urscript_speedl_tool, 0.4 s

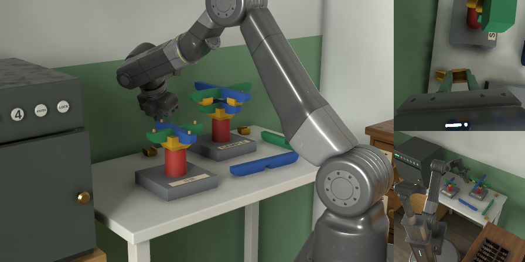R -83 444 1501, 24 93 28, 76 0 -65, 32. Base. Camera 1310, 0 28 96, 100 1 0

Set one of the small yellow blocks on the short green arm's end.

speedl(in_tool([-0.009, 0.036, -0.128, 0.26, 0.00, -0.64]), a=5)
rq_move(254)
set_base([0.000, 0.000, 0.000])
